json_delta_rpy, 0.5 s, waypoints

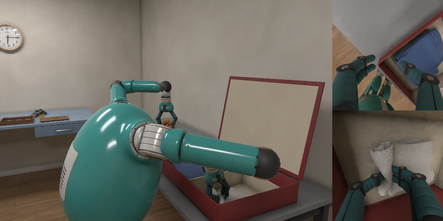R 384 -154 41, 30 0 -95, 95 1 30, 6, tips 0 -11 143, 12 12 146, -12 12 146. L 368 364 247, 7 5 -100, 75 -66 2, 54, tips 0 36 146, 12 -35 147, -12 -35 146. Base. Camera -228 -946 608, 40 90 -18, 91 -41 0

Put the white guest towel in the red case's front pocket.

{"right": {"position": {"x": -0.8, "y": 0.1, "z": -0.2}, "rotation": {"roll": 0.2, "pitch": 3.8, "yaw": 0.0}, "grip": 0.27, "thumb": {"thumb_x": 0.0, "thumb_y": -15.0, "thumb_z": 2.4}, "index": {"index_x": 0.0, "index_y": 10.9, "index_z": 0.8}, "middle": {"middle_x": 0.0, "middle_y": 10.5, "middle_z": 0.8}}, "left": {"thumb": {"thumb_x": 0.0, "thumb_y": -0.1, "thumb_z": 0.0}, "index": {"index_x": 0.0, "index_y": 0.0, "index_z": 0.1}, "middle": {"middle_x": 0.0, "middle_y": 0.2, "middle_z": 0.1}}, "base": {"forward": 0.1, "left": -0.1, "turn_left": 0.0}}
